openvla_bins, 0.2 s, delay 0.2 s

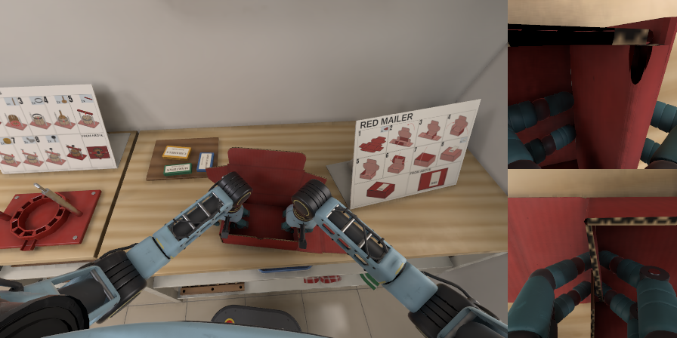R 132 175 697, 1 49 87, -99 -8 6, 0, tips 19 -1 128, 19 12 130, -19 7 128, -19 -7 128. L -94 172 731, -22 55 80, -97 -21 -12, 31, tips 19 24 109, 19 -23 107, -19 -23 107, -19 24 109. Base. Head 6 54. Camera 690, 0 -59 -81

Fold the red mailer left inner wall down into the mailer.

128 128 128 128 128 128 0 128 128 128 128 128 128 128 128 128 128 128 128 128 128 128 128 128 128 100 128 128 128 128 128 128 128 128 128 128 128 128 128 128 128 128 128
